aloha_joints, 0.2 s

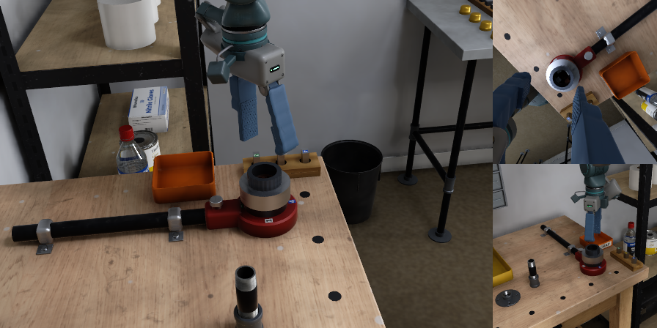R joints 19 41 83 0 57 139, 627 -200 152, -1 1 -100, 37 -93 -1, 70. Torso joints 249. Camera 862 514 594, -25 -79 -55, -94 33 -5
[0.325, 0.707, 1.452, 0.002, 0.990, 2.434, 0.78, 0.249]

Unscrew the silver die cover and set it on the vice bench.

[0.324, 0.710, 1.466, 0.001, 0.968, 2.429, 0.78, 0.249]
